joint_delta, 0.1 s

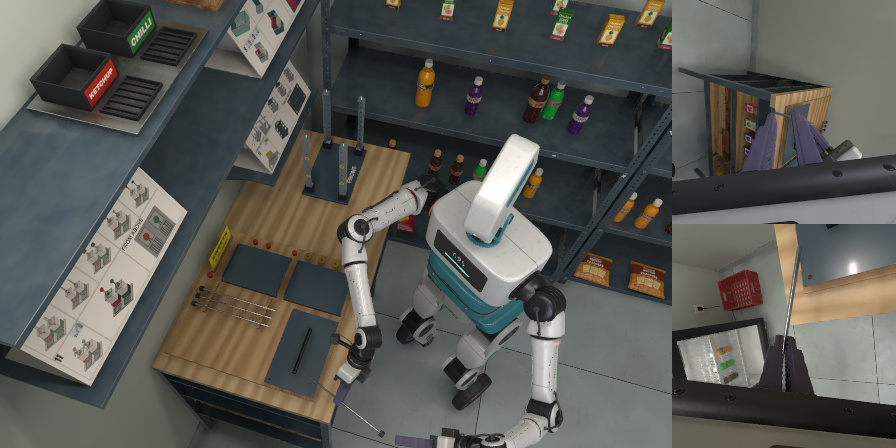R joints 104 1 -114 71 -95 55 151, 622 58 117, 48 13 -86, -83 -23 -50, 5. L joints 33 40 1 98 -100 87 70, 562 265 190, 48 -64 -59, 56 -30 78, 22. Torso joints 390. Base. Camera 884 416 1727, -32 -45 -83, -80 59 -1

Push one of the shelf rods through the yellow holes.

R501500500500500501502495 L499500500502499499501500 B500500445
